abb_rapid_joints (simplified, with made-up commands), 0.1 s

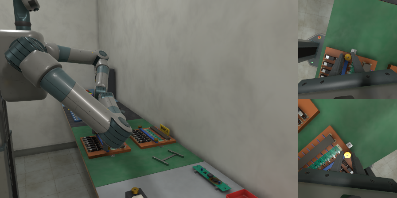R joints 45 27 -78 123 -129 102 131, 400 -75 45, 0 1 -100, -69 -73 -1, 31. L joints 86 26 -128 124 -110 69 -140, 388 172 47, -9 19 -98, 90 44 0, 31. Torso joints 814. Base. Camera 152 -1203 565, 38 90 -22, 92 -39 1
T_ROB_R: MoveAbsJ [45.0,27.5,-77.6,123.4,-129.2,101.5,130.7], v10, fine, tool0;
T_ROB_R: g_MoveTo 31.1;
T_ROB_L: MoveAbsJ [86.1,26.0,-128.5,124.2,-109.9,69.1,-140.3], v10, fine, tool0;
T_ROB_L: g_MoveTo 31.1;
Set_torso [814.5];
Set_base [0.0,0.0,0.0];

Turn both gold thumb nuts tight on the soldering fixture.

T_ROB_R: MoveAbsJ [47.5,27.9,-80.6,123.3,-127.9,99.3,119.1], v150, fine, tool0;
T_ROB_R: g_MoveTo 38.1;
T_ROB_L: MoveAbsJ [84.2,28.9,-125.3,122.7,-106.7,68.9,-127.2], v150, fine, tool0;
T_ROB_L: g_MoveTo 38.1;
Set_base [0.0,-0.1,0.0];
